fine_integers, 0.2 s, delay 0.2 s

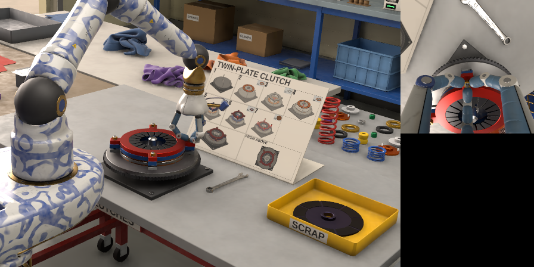R 568 -8 103, -1 0 -100, -99 -14 1, 11, tips 0 -14 131, 12 6 132, -11 7 132. Base. Camera -734 -1134 822, 71 60 -37, 66 -75 6
56798,-838,10343,23653,-20629,-133,1130,0,-1412,13141,1214,636,13167,-1116,693,13165,0,0,0

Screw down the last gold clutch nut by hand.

56698,-824,10191,29373,-11127,-137,2381,0,-1986,13192,1660,954,13214,-1689,1009,13205,2,-1,0
